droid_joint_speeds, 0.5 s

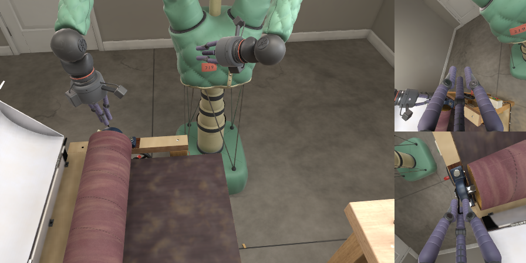R joints 21 40 -4 80 -13 59 64, 590 -406 1056, 2 13 -99, 98 19 4, 12. L joints -14 44 12 79 37 87 27, 439 -105 1166, -66 -63 -41, -53 77 -35, 20. Torso joints 316. Camera 1242 -188 1674, -68 6 -73, 9 100 0

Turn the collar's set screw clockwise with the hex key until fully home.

[0.00, 0.00, 0.02, -0.03, 0.00, 0.01, 0.67, 1.00, 0.00, 0.00, 0.00, 0.00, 0.00, 0.00, 0.00, 0.80, 0.000]
